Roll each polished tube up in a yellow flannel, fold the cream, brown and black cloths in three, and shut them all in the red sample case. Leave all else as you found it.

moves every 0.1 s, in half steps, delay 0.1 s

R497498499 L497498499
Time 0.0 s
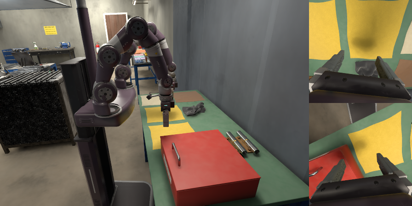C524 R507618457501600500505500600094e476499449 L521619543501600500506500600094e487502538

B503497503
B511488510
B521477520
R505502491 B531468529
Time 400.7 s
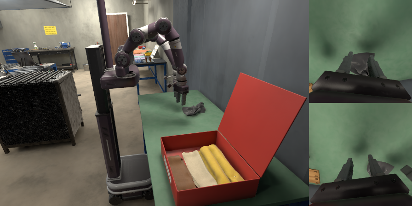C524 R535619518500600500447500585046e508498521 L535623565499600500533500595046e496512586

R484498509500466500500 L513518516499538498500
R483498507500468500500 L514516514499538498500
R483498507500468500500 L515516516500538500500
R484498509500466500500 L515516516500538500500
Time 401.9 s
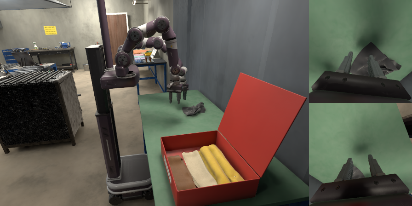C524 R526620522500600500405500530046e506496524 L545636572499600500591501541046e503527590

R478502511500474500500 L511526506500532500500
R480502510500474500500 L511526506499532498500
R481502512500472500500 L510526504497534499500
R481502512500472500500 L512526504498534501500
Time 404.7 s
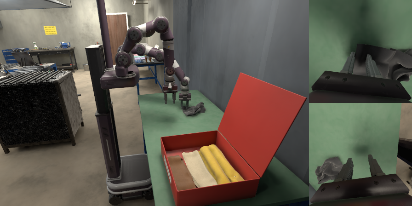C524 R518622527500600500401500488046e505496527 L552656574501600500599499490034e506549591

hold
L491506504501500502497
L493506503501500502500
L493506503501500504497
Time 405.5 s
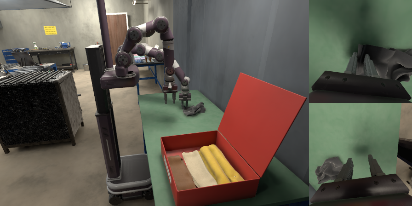C524 R518622527500600500401500488046e505496527 L552656574500600500599500490023e506549591

hold
L493506503501500502497
hold
hold
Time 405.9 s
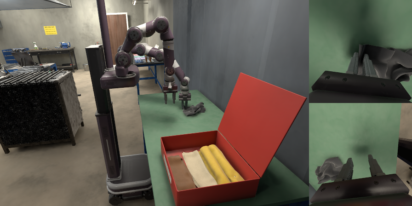C524 R518622527500600500401500488046e505496527 L552656574500600500599500490018e506549591

hold
L493506505501500504492
hold
L493506503499500503496
hold
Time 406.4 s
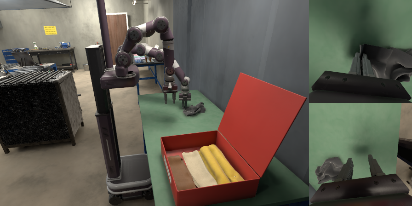C524 R518622527500600500401500488046e505496527 L552656574500600500599500489010e506549591

L493506505501500502497
hold
hold
hold
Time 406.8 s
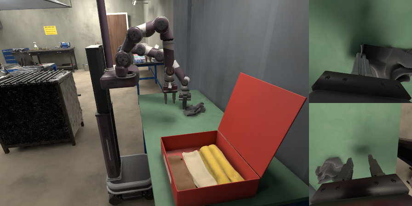C524 R518622527500600500401500488046e505496527 L552656574499600500599501489002e506549591

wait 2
R498498505 L490496508500498500500
R495498509 L486488512
R494498511 L486480512500498500500
R492498512 L484476513500498500500
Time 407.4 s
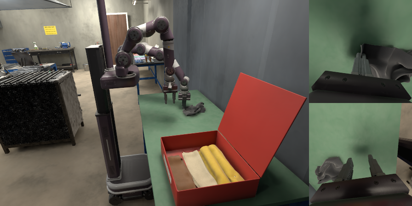C524 R518622527500600500401500488046e505496528 L551655575500600500600500490002e506547592

R490498517 L475482525500496500500
R488498524 L467488537500494500500
R488498529 L461494543500494500500
R486498529 L462494545500496500500
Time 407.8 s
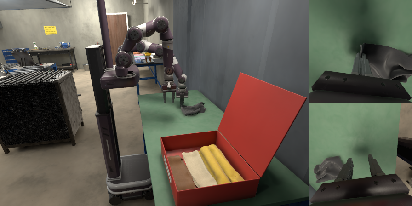C524 R516622531500600500401500488046e504496531 L546651580500600500600500493002e506539594

R486498529 L462494545501496502500
R488500529 L461494543501494502500
R488500529e487502522 L461494542500494500500e503488512
R487498527e485500521 L461494542500494500500
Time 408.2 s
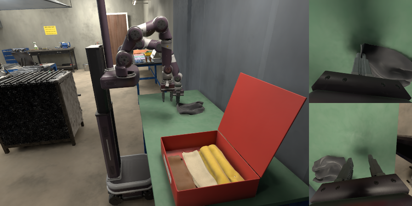C524 R514622537500600500401500488046e503496536 L539651589500600500600500497002e506533598

R488496529 L461494543500494500500
R488496529 L461494543500494500500
R488498529 L461494543501494502500
R489498526 L464494540
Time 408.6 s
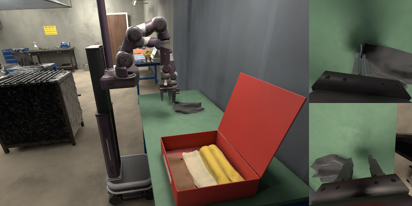C524 R512622543500600500401500488046e501496541 L531650598500600499600500501002e506528603

L476496527
R496498506 L491498510502498499500
hold
hold
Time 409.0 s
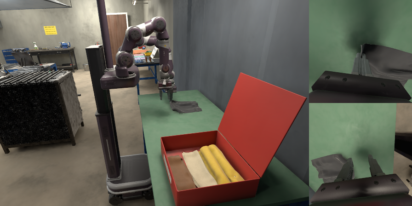C524 R510622546500600500401500488046e500495543 L526649604500600500600500503002e505526607

hold
hold
R498500512 L497496520500498500500
R499504524 L497492540500496500500
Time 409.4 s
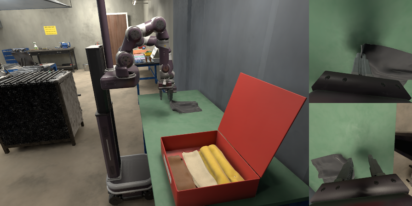C524 R510622546500600500401500488046e500495543 L526649604500600500600500503002e505526607

R501504530 L497492551500494500500
R499502530 L497492553
R499502530e491506521 L497492551500496500500
R500502528e494508522 L498490548500494500500
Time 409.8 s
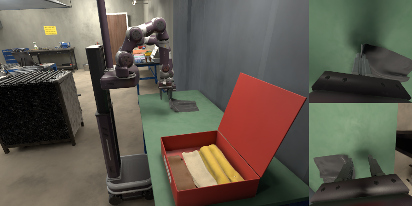C524 R511623552500600500401500488046e500497548 L526648613500600500600500506002e506524614

R500502528e493508520 L498490548500494500500e502496521
R500502528 L498490548500496500500
R498504529 L497494551500496500500
R500502528 L497492546500494500500
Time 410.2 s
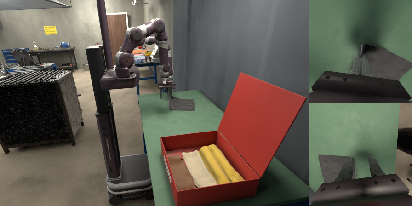C524 R511624558500600500401500488046e499498552 L525647623500600500600500510002e506523622

R499502518 L497494529
R498500505
hold
hold
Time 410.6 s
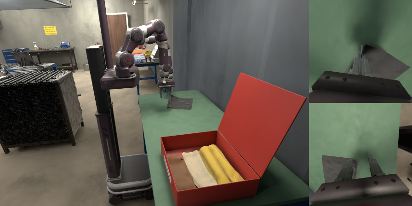C524 R511624562500600500401500488046e498499555 L525646630500600499599500512002e505522628

hold
hold
R499500496 L499500498
L499498496
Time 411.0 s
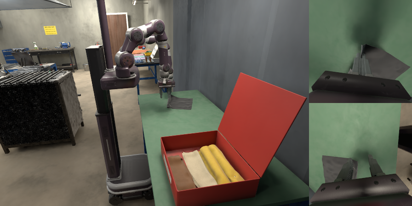C524 R511624562500600500401500488046e498499555 L525646630500600500599500512002e505522628

hold
hold
hold
R502498499 L485490500
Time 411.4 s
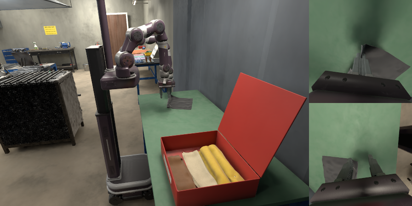C524 R511624561500600500401500488046e498499555 L525645629500600500599500512002e505522627

R504498500 L472480500
R506498500 L466474501
R504498500 L465474499
R507498501 L467474498
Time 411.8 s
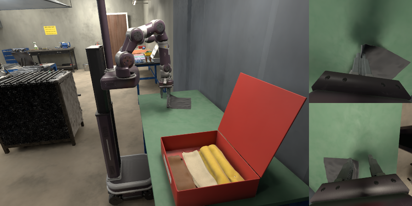C524 R512624561500600500401500488046e499499554 L521642630500600500599500512002e503518627

R507498501 L465478499
R504500500 L460494497
R504500499 L452510493
R504498499 L449518490
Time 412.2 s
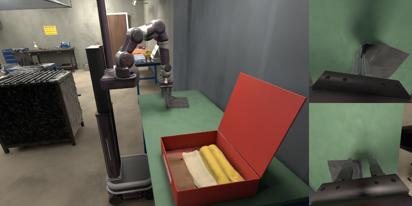C524 R514624562500600500401500488046e499499554 L514639629500600500599500512002e501513628

R504498500e502498499 L448518488e507514495
R504498500 L446518489
R504500500 L449518490
R504500500 L449520490
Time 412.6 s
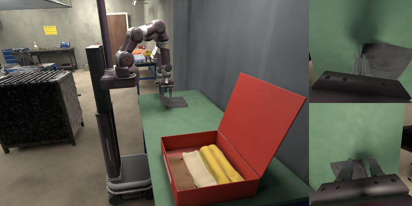C524 R515624562500600500401500488046e500499554 L503643627500600500599500512002e501516627

L451516491
R502498499 L469510493
L486502497
hold
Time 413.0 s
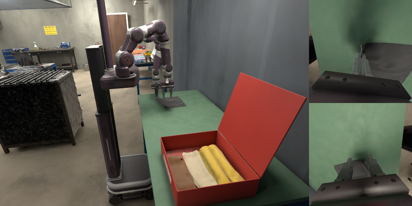C524 R516624562500600500401500488046e500500554 L495647626500600500599500512002e502520626

hold
hold
L495512498
L492524497
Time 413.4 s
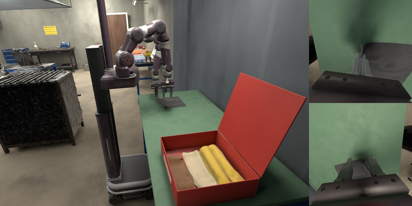C524 R516624562500600500401500488046e500500554 L494647626500600500599500512002e502520626

R497498499 L490528497
L491524499
L491516499
hold
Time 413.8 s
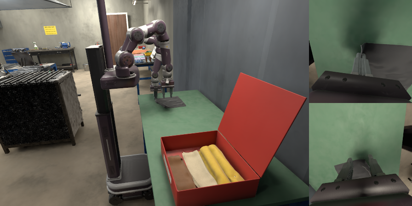C524 R516624562500600500401500488046e500500554 L493653626499600500599501512002e503526626

hold
hold
L500498500500500500519
hold
hold
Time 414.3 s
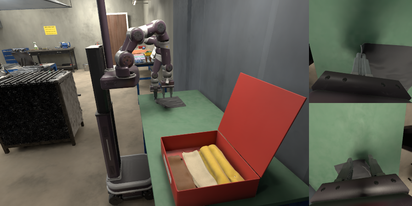C524 R516624562500600500401500488046e500500554 L493653626500600500599500512007e503527626

L497498499
hold
hold
hold
R505502507 L496484500
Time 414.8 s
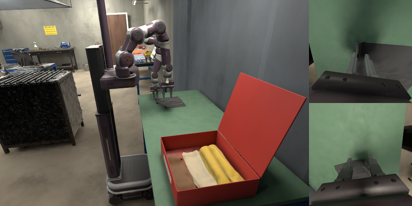C524 R516624562500600500401500488046e500500554 L493653626500600500599500512021e503527626

R510504515 L493470499
R513504521 L493464499
R512504519 L493466499
R506502510 L496478500
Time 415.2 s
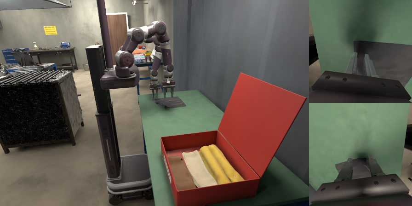C524 R519625565500600500401500488046e501501556 L492647625500600500599500512021e502522626

hold
hold
R512506513 L516486502500500500524
R524514527 L533474508
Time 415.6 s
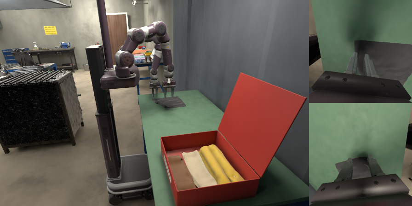C524 R520626566500600500401500488046e501502556 L491645626499600500599501512021e501520626

R530516533 L541470512
R531516535 L544472513
R535518540 L555482513
R538520541 L567496516
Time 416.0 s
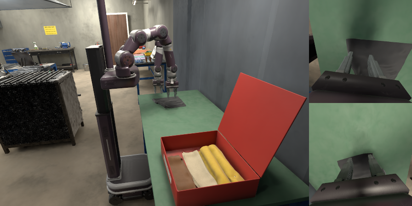C524 R526629573499600500401499488046e503507560 L501640628500600499599500512045e500513627

R543522543 L574502518
R544522545 L576502517
R544522545 L574502518
R543522543 L574502518
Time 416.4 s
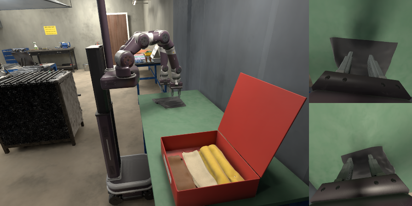C524 R536634583499600500401499488046e506515565 L517640632499600499599501512045e503514629

R543522543 L574500518
R542524541e509530512 L571502517e507530506
R539530534 L569516516501500497500
R536538526501500497500 L563528513
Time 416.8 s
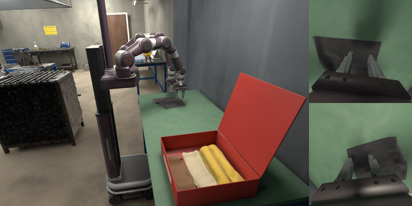C524 R545640592500600500401500488046e510525569 L532641636499600499599501512045e505519631

R537540522 L563534512501500497500
R533538519 L558532511
R520524512 L535520507
L512506502
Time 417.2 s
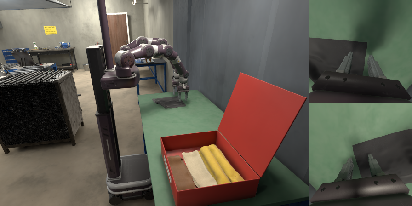C524 R553648596500600499401500488046e512539571 L545648639500600500599500512045e508531632

R499498498
hold
hold
hold
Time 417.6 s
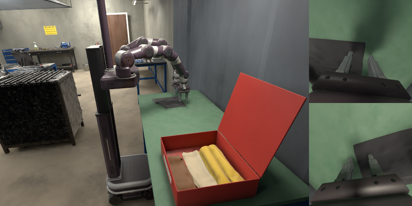C524 R553648596501600500401501488046e512541571 L545648639500600500599500512045e509532632

R500520496502490499500 L493520494500490500500
R500538494502482499500 L488538492502482499500
R498536494500486500500 L488534492502486499500
R499520496 L496518495
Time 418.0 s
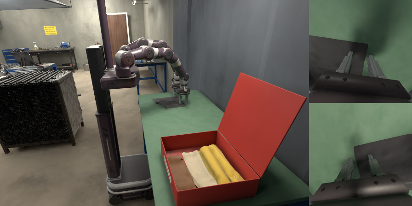C524 R553654596501600500402501480046e512544570 L544654638500600500598500520045e509536632

R497512499 L497510499
R497512499 L497510499
hold
hold
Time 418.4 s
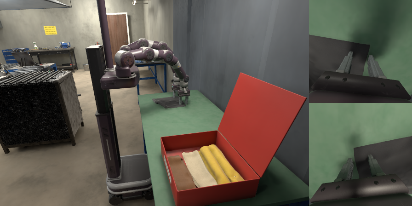C524 R553656596501600500402501479046e512548570 L544656638500600500598499521045e509538632

hold
R497506499500500500497 L497504499500500500497
hold
R497506499501500497497 L499504498499500498497
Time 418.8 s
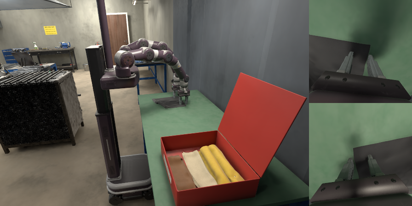C524 R553656596500600500402500479044e512549570 L544656638500600500598500521042e509539632

hold
R499506498500500500497 L500504500499500498497
hold
R499506498502500499497 L499504498500500500497
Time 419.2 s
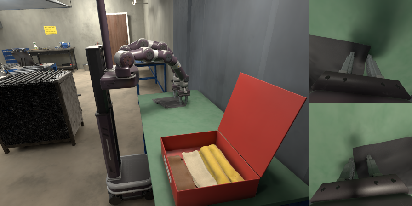C524 R553656596500600500402500479038e512549570 L544656638500600500598500521037e509539632

hold
R499506498499500498497 L499504498501500497497
hold
R497506499501500497497 L500504500500500500497
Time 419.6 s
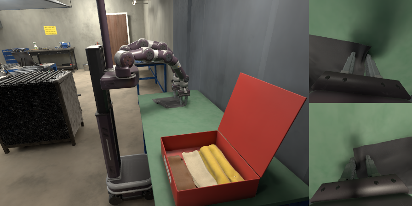C524 R553656596500600500402500479033e512549570 L544656638501600500598499521032e509539632

L500504500500500500500
R499506498500500500497 L500504500499500498497
hold
R499506498500502500497 L499504498500500500497
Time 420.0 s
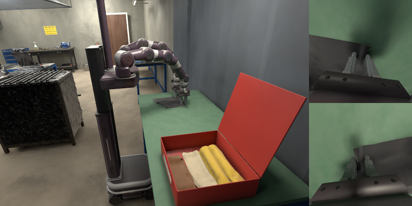C524 R553656596500600500402500479027e512549570 L544656638500600500598500521027e509539632

hold
R497506497501500497497 L499504498500500500497
hold
R497506499500500500497 L499504498501500497497
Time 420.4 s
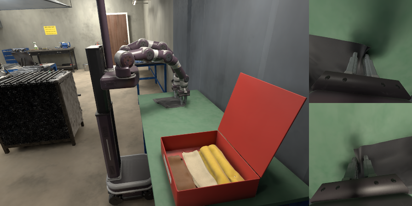C524 R553656596501600500402501479022e512549570 L544656638500600500598500521021e509539632

hold
R499506498500500500497 L499504498499500498497
hold
L498504501500500500500
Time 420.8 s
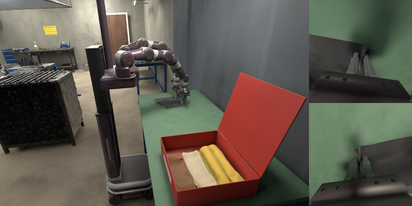C524 R553656596501600500402500479016e512549570 L544656638501600500598499521016e509539632

hold
hold
hold
R497506497502500499493 L499504498500500500493
hold
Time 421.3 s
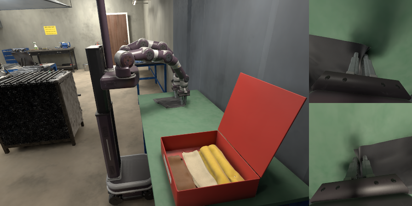C524 R553656596501600500402501479016e512549570 L544656638500600500598500521016e509539632

R499506496500500500493
R499506498499500498497 L497504499499500498497
hold
R497506497500500500497 L497504499500500500497
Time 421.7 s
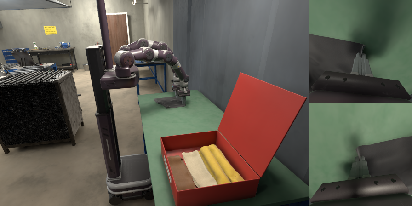C524 R554656596501600500402501479003e512548570 L544656638501600500598499521003e509539632

hold
hold
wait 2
R495494498 L496494500
R493482499 L493482499
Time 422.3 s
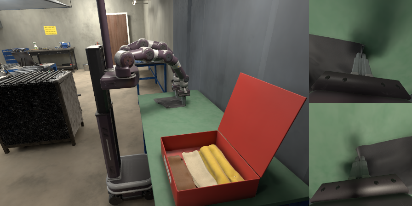C524 R554656596501600500402501479003e512548570 L544656638501600500598499521003e509539632

R493470499 L493472499
R490464497499500503500 L491466499501500502500
R481454497 L485456500
R473446498500502500500 L478446498501502502500
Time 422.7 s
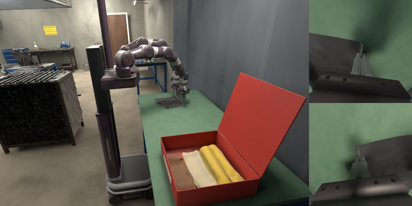C524 R552650596500600500402500479003e512542570 L543650638500600500598500521002e509533632

R471440498500502500500 L474440500
R471438498 L472438500498502501500
R471438498 L474438500498502501500
R468440500501502502500 L474440500
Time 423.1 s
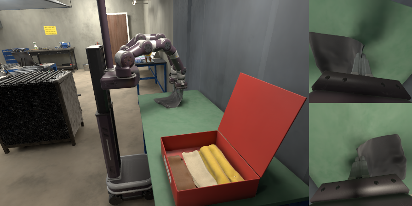C524 R547638596501600500402501480003e510528571 L538638638500600500598500520002e505521632

R461440498 L464440501501502502500
R452438500498502501500 L456440503
R449438501498504501500 L451438502501502502500
R447438502 L451438502500504500500
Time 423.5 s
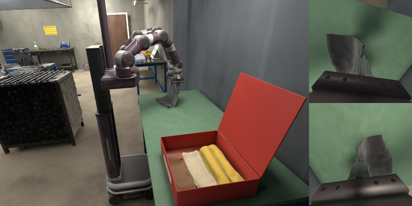C524 R538625596501600500402501481003e504515571 L530625639500600500598500519002e499508632

R447440502 L452440504
R447440502499502503500 L452440504501502502500
R449440501 L452438504501502502500
R449438503500504500500 L453438501
